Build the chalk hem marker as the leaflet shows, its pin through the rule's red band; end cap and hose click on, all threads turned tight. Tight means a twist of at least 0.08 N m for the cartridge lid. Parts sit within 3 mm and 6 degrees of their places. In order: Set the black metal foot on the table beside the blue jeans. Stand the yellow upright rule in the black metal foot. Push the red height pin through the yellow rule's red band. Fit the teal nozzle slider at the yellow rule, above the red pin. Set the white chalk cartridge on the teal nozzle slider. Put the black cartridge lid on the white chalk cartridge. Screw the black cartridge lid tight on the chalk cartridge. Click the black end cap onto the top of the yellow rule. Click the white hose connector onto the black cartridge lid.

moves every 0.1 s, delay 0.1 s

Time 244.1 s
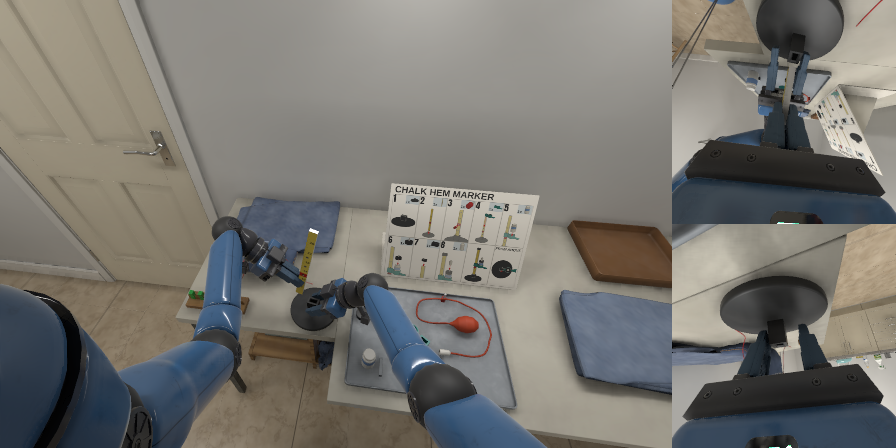C546 R484709367433571521470500405041e540637282 L477684370577559475531500595008e444645305

R535483489
R542488486 L504501499499500497500
R543494486 L511506499497500491500
R535499488 L515510499495501487500
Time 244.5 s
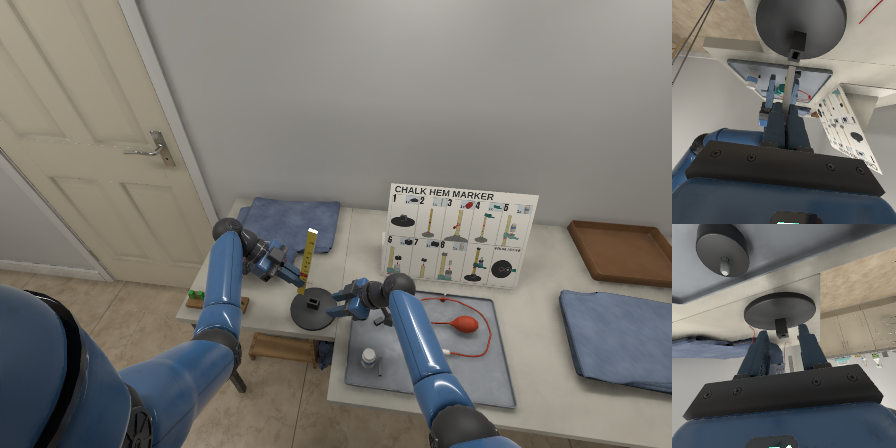C546 R501703362433571522470500405041e548646271 L479685370580554474531500595008e444645306

R518500494 L514514499496501488500
L509513500498501492500
L504506500499500496500
hold
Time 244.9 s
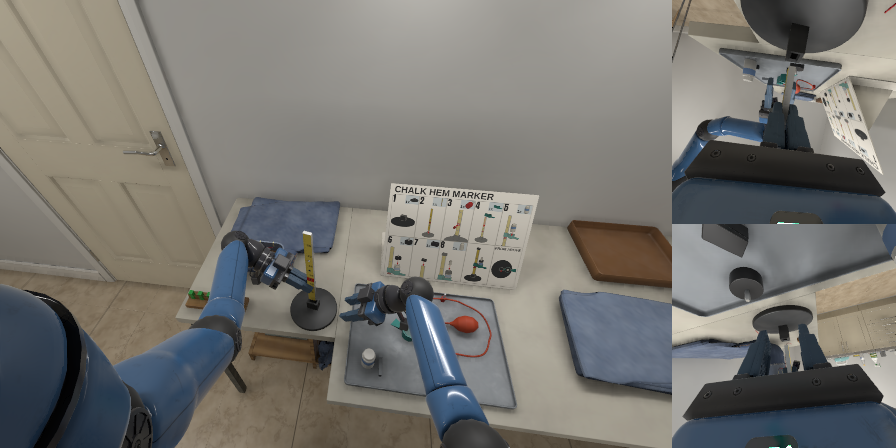C546 R505703360433571521470500405041e550647269 L483690369586542471532500595008e444642310

L500500499500500500500
hold
hold
L500503500
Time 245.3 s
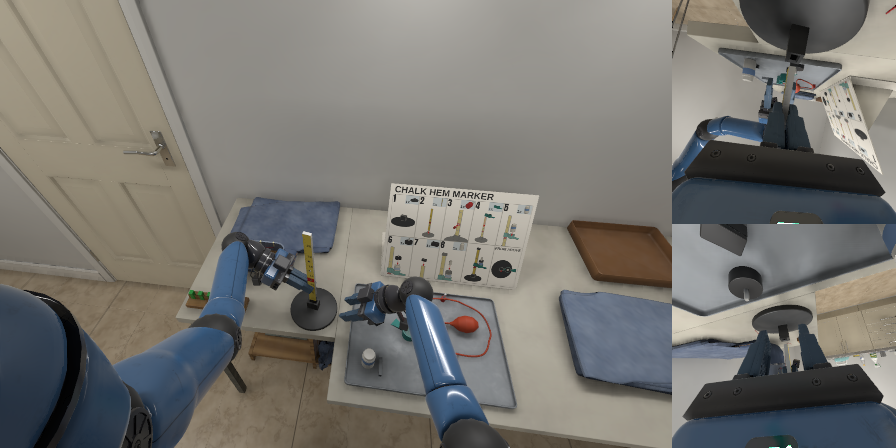C546 R505703360433571521470500405041e550647269 L483690369586542471532500595008e443642311

L500506499500501500500
L500505500
L500504500
L500504499
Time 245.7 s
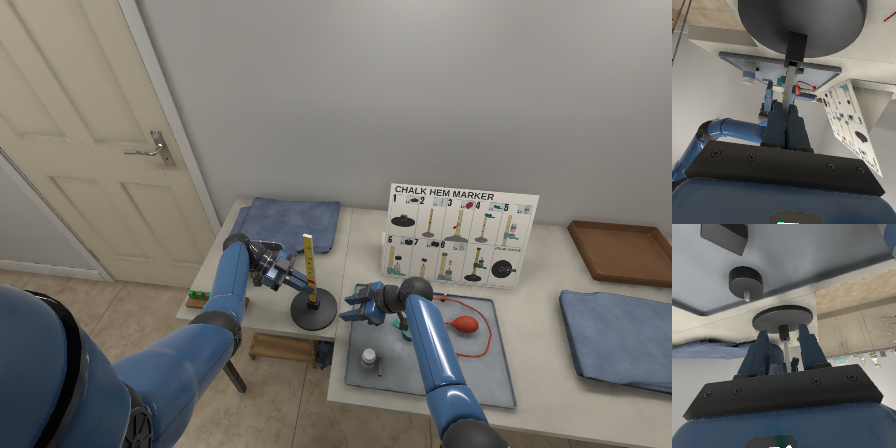C546 R505703360433571521470500405041e550647269 L484693369586542470533500594008e443640312

L500505499
L500505500
L501505499
L501503500
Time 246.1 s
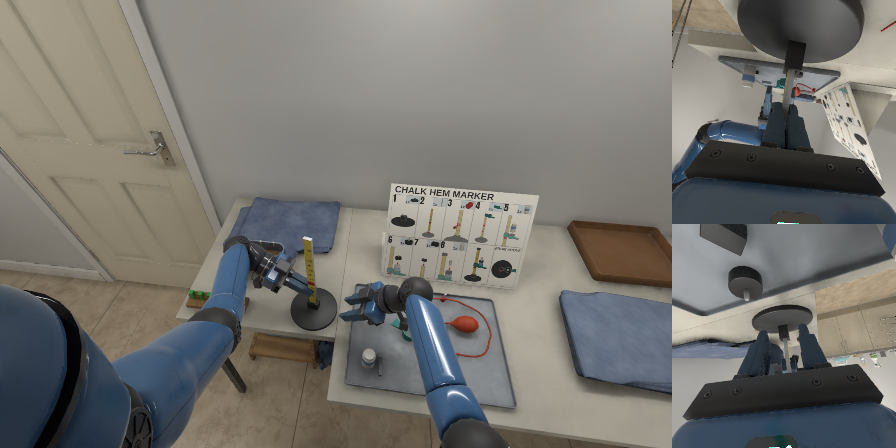C546 R505703360433571521470500405041e551647269 L483695369586542470533500594008e443640314

hold
L501499499
hold
hold
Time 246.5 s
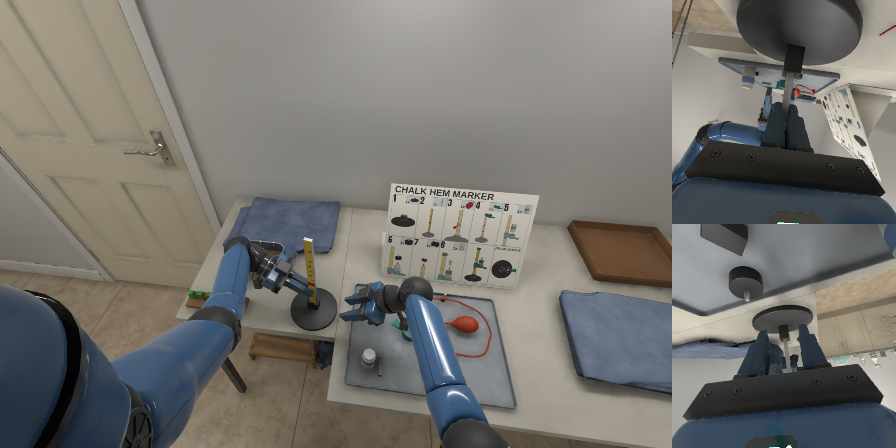C546 R505703360433571521470500405041e550647269 L483695369586542470533500594008e443639314

L501504499
L501508500
L501509500
L501509499
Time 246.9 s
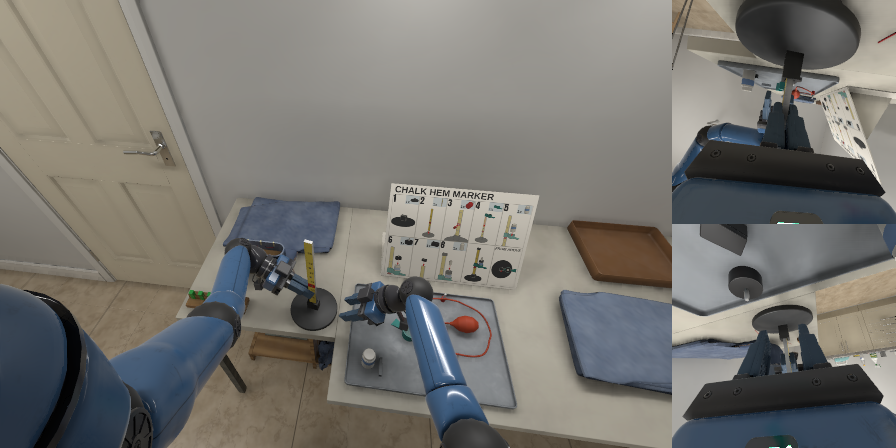C546 R505703360433571521470500405041e551647269 L483698369586542470533500594008e443637316

L501507499
L501504499
L501502499
hold
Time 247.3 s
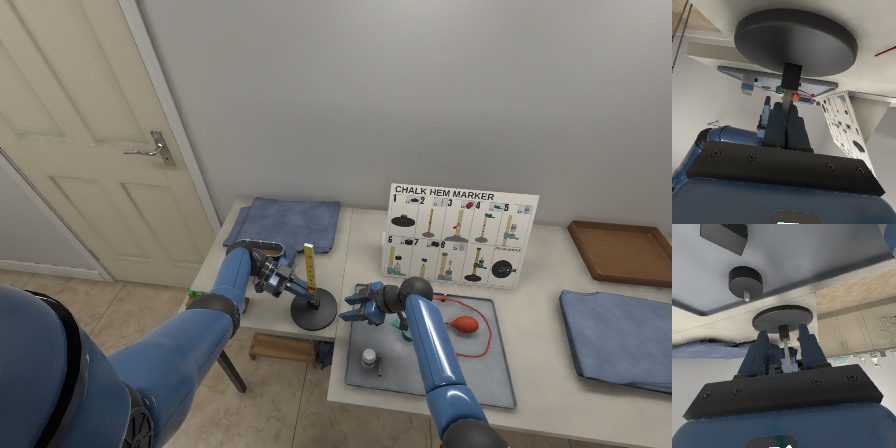C546 R505703360433571521470500405041e550647269 L483701369586542470533500594008e443636318

hold
L501499499500500500514
hold
hold
hold
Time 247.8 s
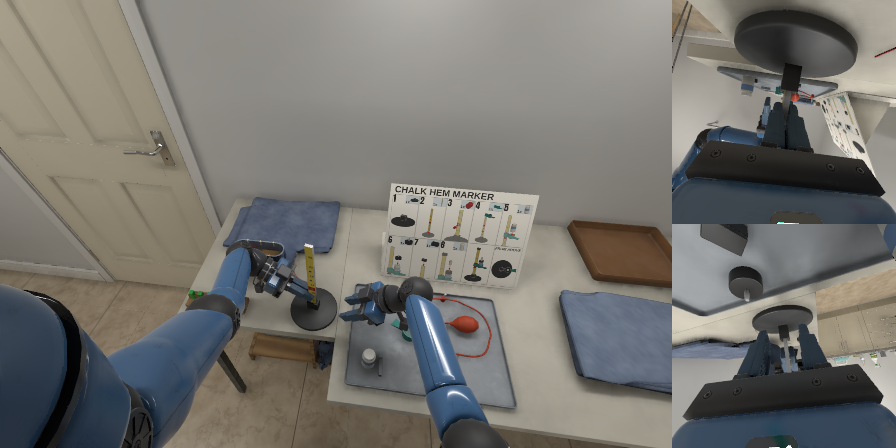C546 R505703360433571521470500405041e550647269 L483701369586542470533500594010e443636318

hold
L500500500
hold
hold
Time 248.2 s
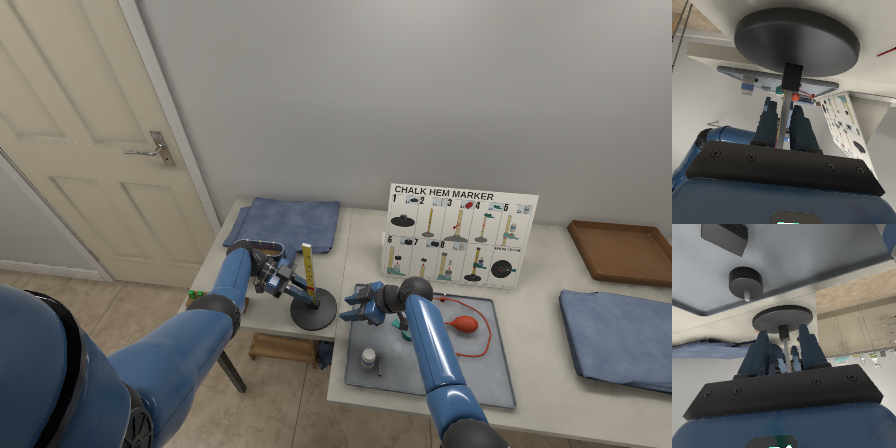C546 R505703360433571521470500405041e550647269 L484701369586542470533500594022e443636318

hold
hold
hold
R513499503498507499500 L490489503
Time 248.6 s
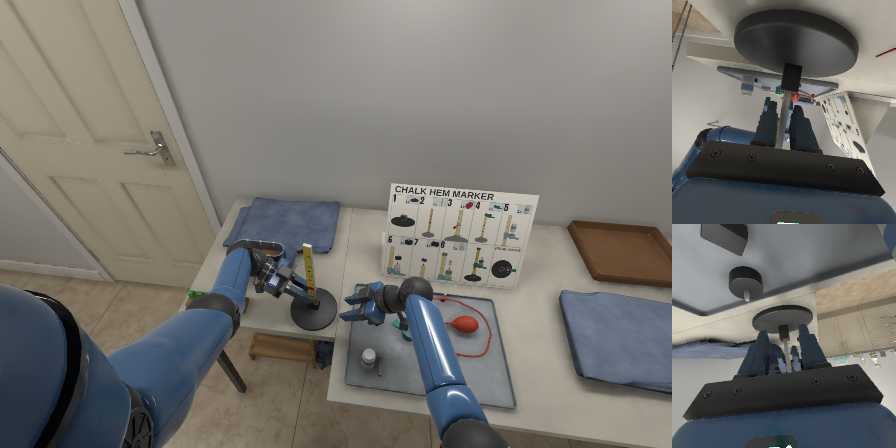C546 R505703360433571521470500405041e550647269 L484701369586542470533500594022e443636318

R526498506495514497497 L480479507500499500500
R535498508493518496500 L481480507499492502500
R540498509492520495500 L486485504498485504500
R545497509492523494496 L489490502498479505500
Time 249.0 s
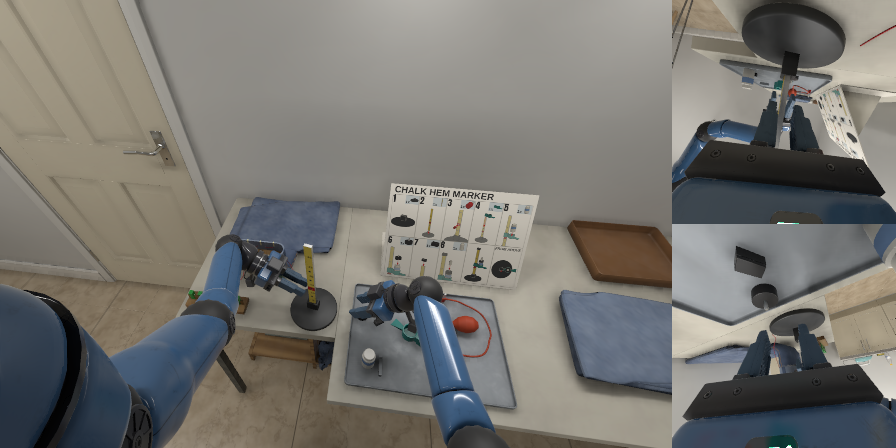C546 R518703363442576529449494414038e553649266 L477694372587544477525502597022e440642309

R551497511491526493500 L492492501497473505500
R555497511490528493500 L492494500496470506500
R556496511489529493500 L491495501497468506500
R557496511489529493496 L490495501497468506500
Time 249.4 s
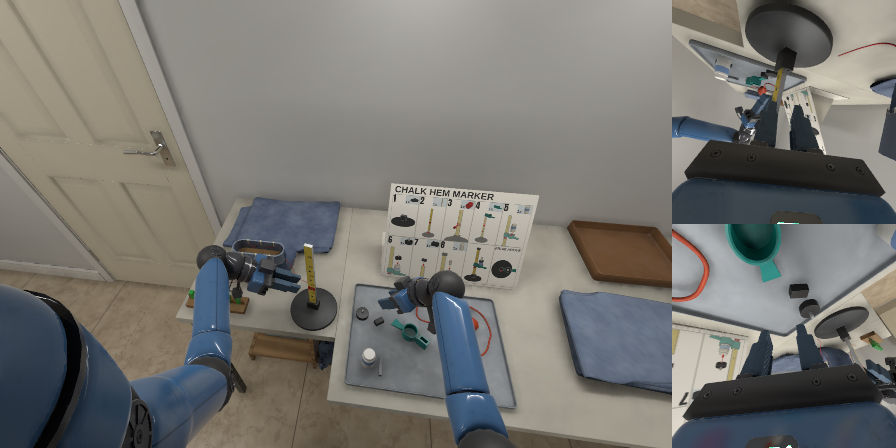C546 R541701368464586537419490443036e557648268 L472690373585552511483506598022e443654286

R558497511489529492500 L490495501496468507500
R556497510489528492500 L489495501496468507500
R553496509490527493500 L488494500497468506500
R546496507491524494497 L487494499497468507500
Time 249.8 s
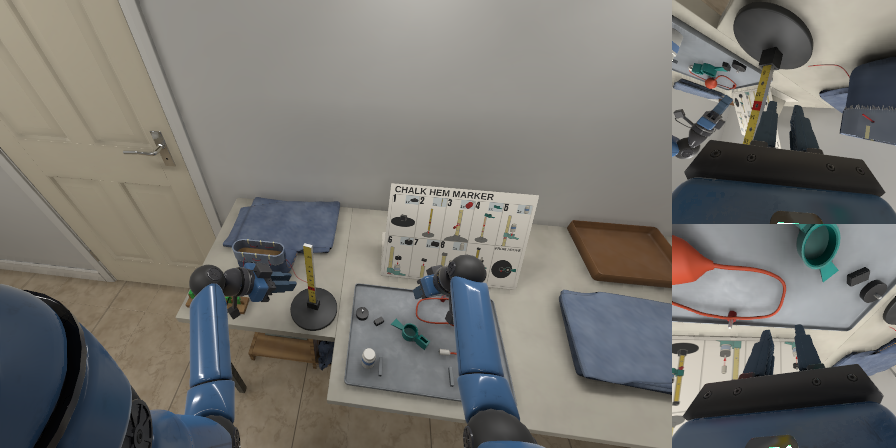C546 R566700373489594532401494484032e561643276 L467688373564562546437507578022e449658266

R537497505493519495500 L487495498496469507500
R524497503496513496500 L487495498497471506500
R509498501 L488495498498475505500
R501500500 L492496498498482504500
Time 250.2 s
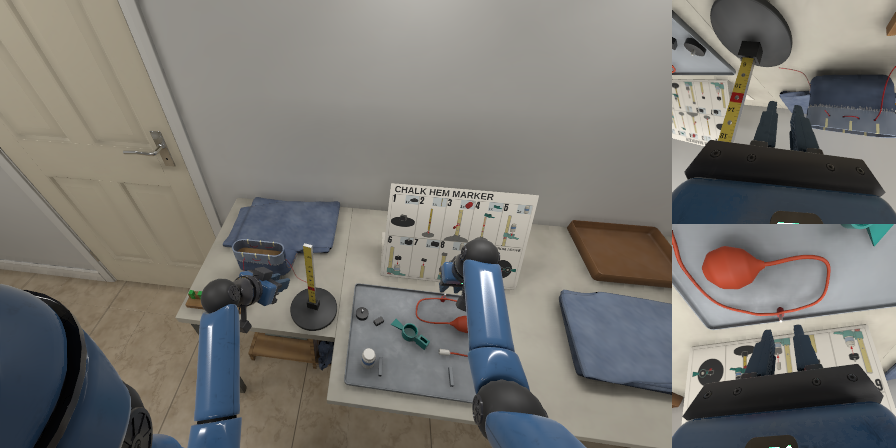C546 R580699374502597525401500510029e564639281 L461685372531569565409502541022e451658255

L496498499
L499500500500498500500
hold
hold
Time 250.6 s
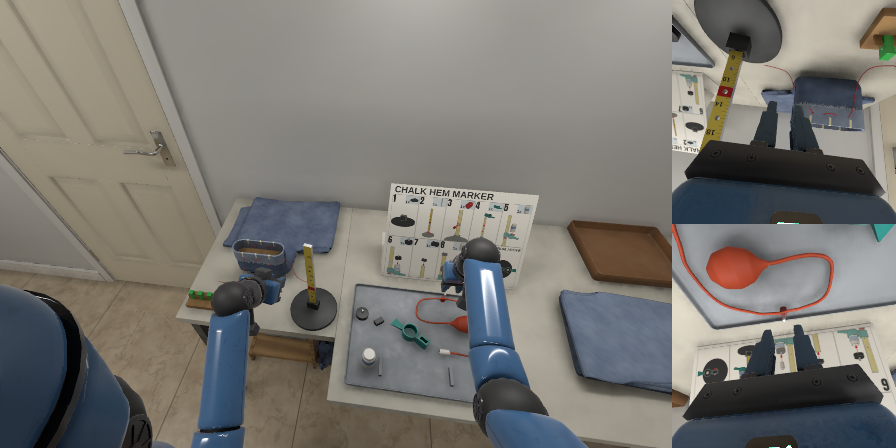C546 R580699374502597525400500510029e564639281 L460685372521571567405500530022e451658254

hold
R499511500499500500500
R499522501499500500493
R500524503
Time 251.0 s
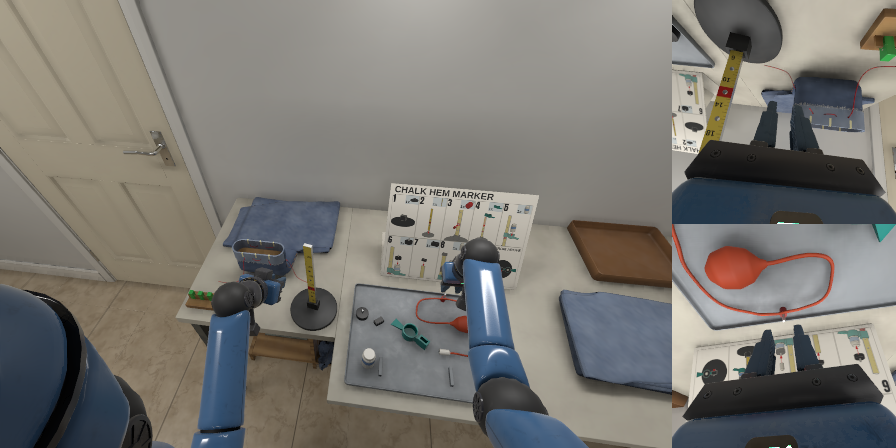C546 R580702375502597524400500510029e564637283 L460685372521571567405500530022e451658254

R500522504
R500517504
R501511503
R501506501500500500492
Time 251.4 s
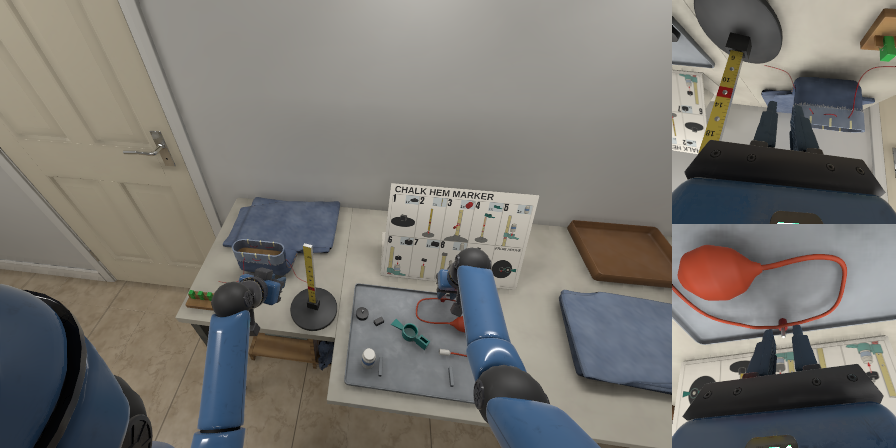C546 R580711376502597524400500510022e565634286 L460685372522571567405500530022e451658254

R500501500
hold
R500500499500500500495
R500500500
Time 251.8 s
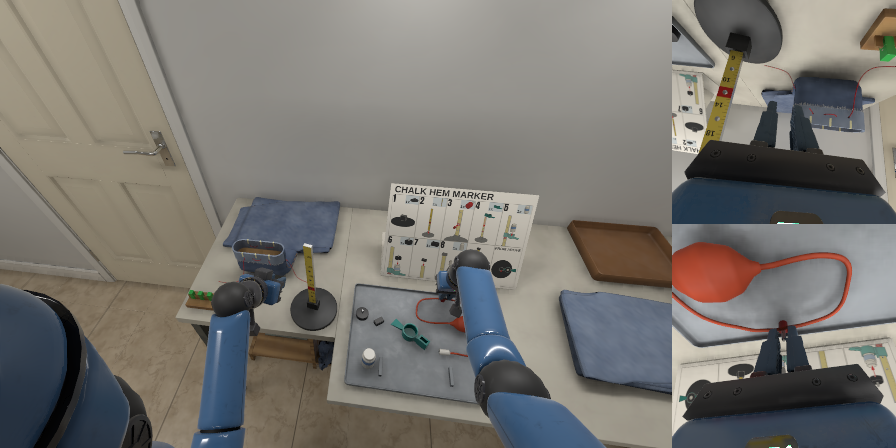C546 R580712376502597524400500510008e565634287 L460685372522571567405500530022e451658254

R500499500500500500497
R500499500
hold
hold
hold
